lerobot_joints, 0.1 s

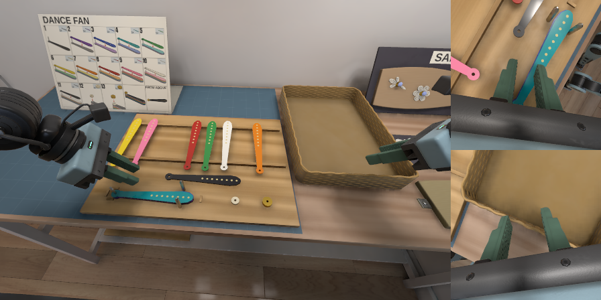R joints 6 115 20 125 -81 41 12, 489 -310 121, 42 29 -86, 56 -83 -1, 39. L joints 104 71 -71 128 -84 66 -18, 436 224 80, 15 -48 -86, -95 -31 0, 24. Torso joints 336. Base. Camera 215 5 433, 65 4 -76, 6 -100 0
{"right_j1.pos": 6.4, "right_j2.pos": 115.3, "right_j3.pos": 20.2, "right_j4.pos": 125.3, "right_j5.pos": -81.3, "right_j6.pos": 40.9, "right_j7.pos": 12.1, "right_grip.pos": 36, "left_j1.pos": 103.7, "left_j2.pos": 71.5, "left_j3.pos": -70.8, "left_j4.pos": 127.9, "left_j5.pos": -84.3, "left_j6.pos": 66.1, "left_j7.pos": -18.4, "left_grip.pos": 22, "t1.pos": 335.9, "forward.pos": 0.0, "left.pos": 0.0, "turn_left.pos": 0.0}

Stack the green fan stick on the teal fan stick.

{"right_j1.pos": 6.7, "right_j2.pos": 115.2, "right_j3.pos": 20.2, "right_j4.pos": 125.3, "right_j5.pos": -81.1, "right_j6.pos": 41.1, "right_j7.pos": 12.0, "right_grip.pos": 36, "left_j1.pos": 107.4, "left_j2.pos": 68.2, "left_j3.pos": -74.7, "left_j4.pos": 129.7, "left_j5.pos": -91.5, "left_j6.pos": 64.7, "left_j7.pos": -2.5, "left_grip.pos": 22, "t1.pos": 334.6, "forward.pos": 0.0, "left.pos": 0.0, "turn_left.pos": 0.0}
